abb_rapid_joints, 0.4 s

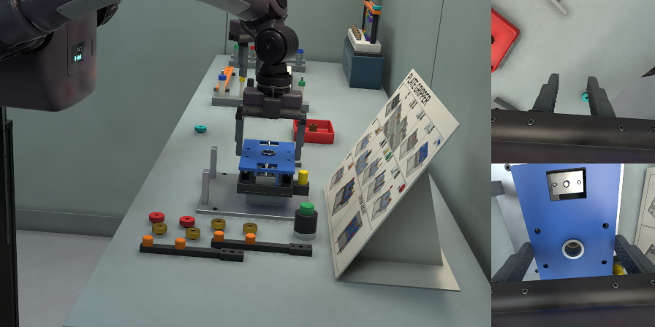R joints 117 11 -119 84 -69 28 66, 528 -45 98, 0 0 -100, 100 9 0, 104. L joints 145 54 -133 110 -84 28 88, 441 304 182, 0 0 -100, -74 -68 0, 36. Torso joints 679. Base. Camera 653 -1411 525, -12 94 -32, 99 14 6
T_ROB_R: MoveAbsJ [116.5,11.0,-119.1,83.5,-69.4,28.2,65.9], vmax, fine, tool0;
T_ROB_R: g_MoveTo 103.6;
T_ROB_L: MoveAbsJ [144.6,54.2,-133.3,110.4,-84.2,28.2,88.4], vmax, fine, tool0;
T_ROB_L: g_MoveTo 36.1;
Set_torso [678.6];
Set_base [0.0,0.0,0.0];

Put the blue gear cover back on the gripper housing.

T_ROB_R: MoveAbsJ [115.7,10.9,-119.3,83.5,-69.0,27.5,66.0], vmax, fine, tool0;
T_ROB_R: g_MoveTo 93.7;
